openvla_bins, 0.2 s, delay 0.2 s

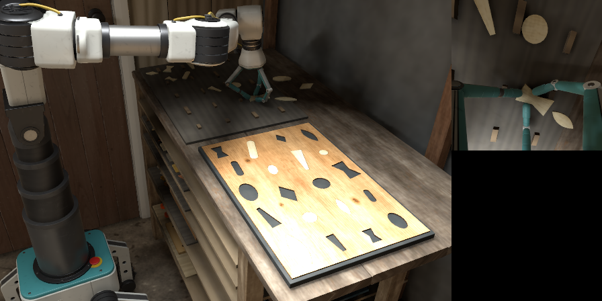R 94 -155 1537, 7 80 60, 99 -13 6, 24, tips 0 -16 166, 17 9 168, -17 9 168. Base. Camera 716, 0 -83 -56

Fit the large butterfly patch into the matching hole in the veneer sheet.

136 125 106 128 138 136 13 128 128 128 129 128 129 127 128 128 128 128 128
